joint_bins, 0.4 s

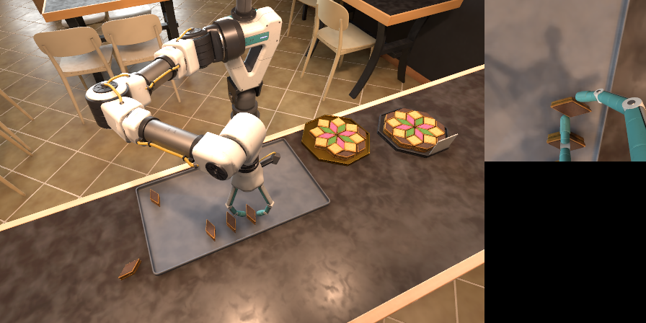R joints 111 56 -97 90 -82 91 -120, 584 -271 26, 2 4 -100, 90 -44 0, 111, tips 0 -138 177, 21 12 199, -21 12 200. Torso joints 240. Base. Camera 950 -452 721, -59 26 -77, 44 90 -4

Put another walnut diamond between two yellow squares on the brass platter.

128 128 128 128 128 128 128 155 128 128 128 125 127 129 131 127 130 128 128 128 128
